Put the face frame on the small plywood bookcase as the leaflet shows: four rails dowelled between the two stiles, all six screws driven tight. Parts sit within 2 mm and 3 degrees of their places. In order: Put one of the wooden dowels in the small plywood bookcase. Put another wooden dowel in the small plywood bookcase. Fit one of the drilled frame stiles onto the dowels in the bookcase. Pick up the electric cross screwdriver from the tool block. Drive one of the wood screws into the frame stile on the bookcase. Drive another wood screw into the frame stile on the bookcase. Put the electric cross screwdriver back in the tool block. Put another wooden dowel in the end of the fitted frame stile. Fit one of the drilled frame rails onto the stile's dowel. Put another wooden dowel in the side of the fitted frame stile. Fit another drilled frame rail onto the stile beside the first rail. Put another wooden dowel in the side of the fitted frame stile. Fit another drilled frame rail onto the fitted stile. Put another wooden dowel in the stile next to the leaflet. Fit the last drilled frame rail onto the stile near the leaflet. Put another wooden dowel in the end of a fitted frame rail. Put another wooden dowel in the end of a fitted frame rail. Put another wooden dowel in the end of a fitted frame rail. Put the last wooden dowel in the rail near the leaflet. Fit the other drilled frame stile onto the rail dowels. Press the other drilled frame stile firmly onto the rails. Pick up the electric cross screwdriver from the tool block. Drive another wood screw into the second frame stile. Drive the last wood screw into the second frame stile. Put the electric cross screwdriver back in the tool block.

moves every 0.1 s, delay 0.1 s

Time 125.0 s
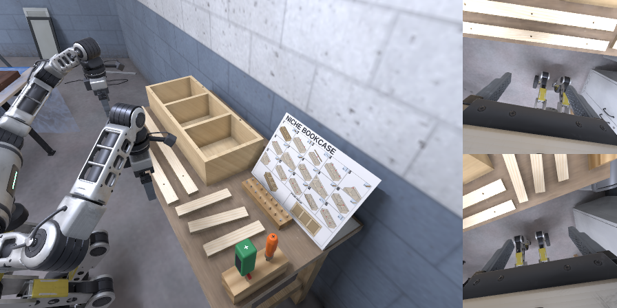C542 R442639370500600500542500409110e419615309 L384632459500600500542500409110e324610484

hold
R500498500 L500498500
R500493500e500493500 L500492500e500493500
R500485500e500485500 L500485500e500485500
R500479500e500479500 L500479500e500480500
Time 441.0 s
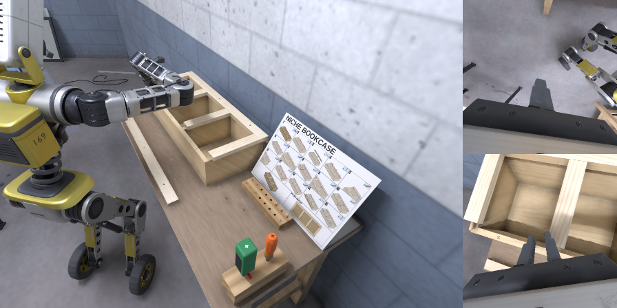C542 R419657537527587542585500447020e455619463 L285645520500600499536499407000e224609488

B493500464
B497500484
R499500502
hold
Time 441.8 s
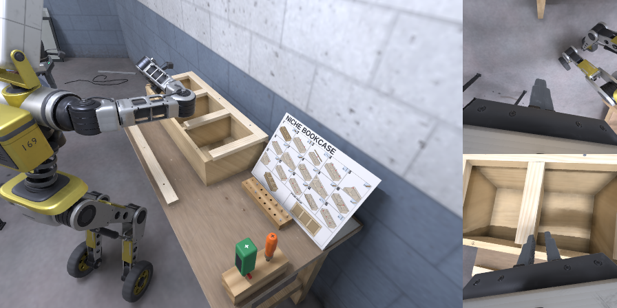C542 R430657525531587539579500438020e458619447 L295645522500600499526499403000e230609496

R506500493
R514500484
R524500472
R533500462
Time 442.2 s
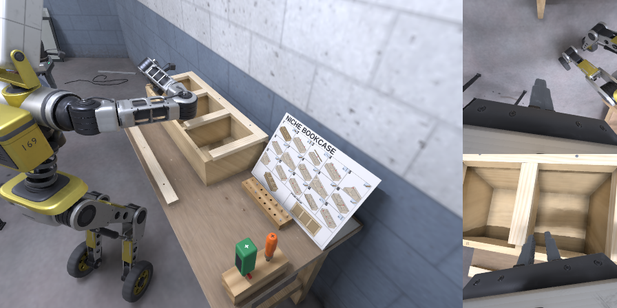C542 R434657520531587539579500438020e460619443 L295645522500600499526499403000e230609496

R538501456
R539501454
R539501454
R540500454
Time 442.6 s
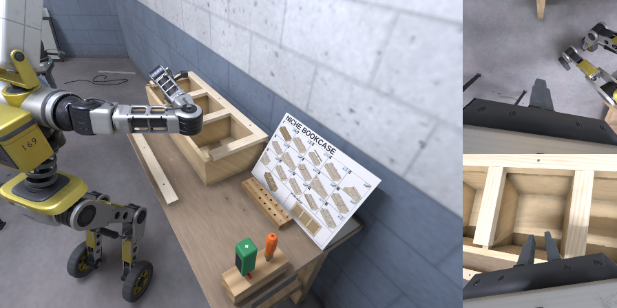C542 R451657500531587539579500438020e467617419 L295645522500600499526499403000e230609496

R540500454
R540500453
R540500453
R540500454e479484447
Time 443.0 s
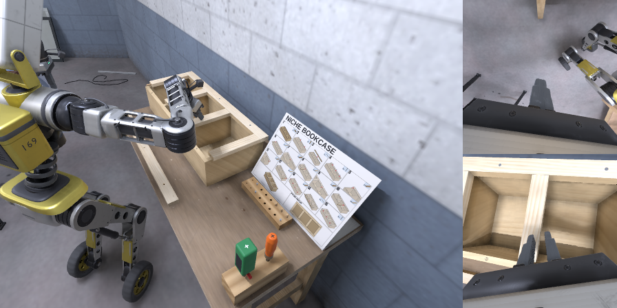C542 R468657480531587539579500438020e464611391 L295645522500600499526499403000e230609496

R540500454e477490454
R540500454e476491460
R540500454
R540500453
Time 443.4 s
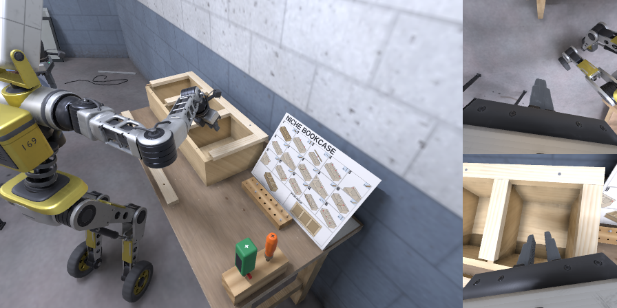C542 R488657457531587539579500438020e452604367 L295645522500600499526499403000e230609496

R540500453
R540500453
R540500454e487503486
R540501454e492508491
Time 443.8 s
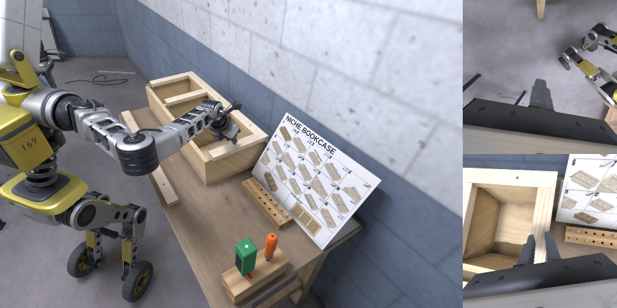C542 R504657439531587539579500438020e446602360 L295645522500600499526499403000e230609496

R539504455
R537510457
R534521460
R532530463
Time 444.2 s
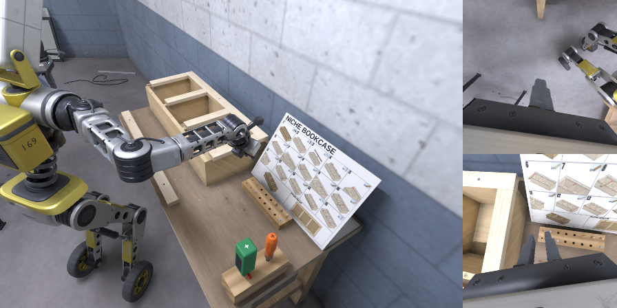C542 R520660420531587539579500438020e444605358 L295645522500600499526499403000e230609496

R531536464
R530539465
R529539466
R527537469
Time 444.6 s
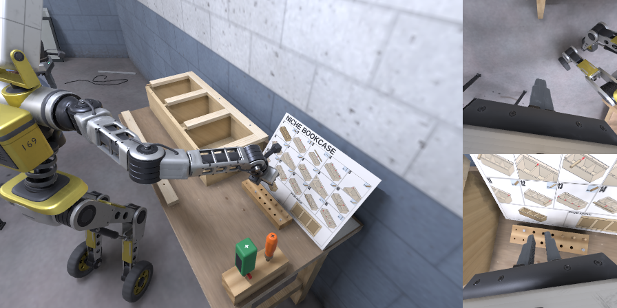C542 R534676404530587539579500438020e449611362 L295645522500600499526499403000e230609496

R521527477
R514516485
R507508492
hold
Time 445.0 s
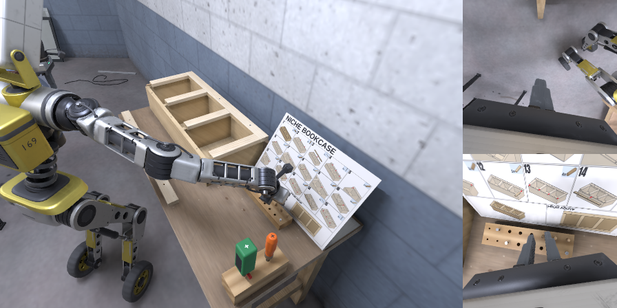C542 R542687395531587539579500438020e456618372 L295645522500600499526499403000e230609496

hold
hold
R500504501
R500509501
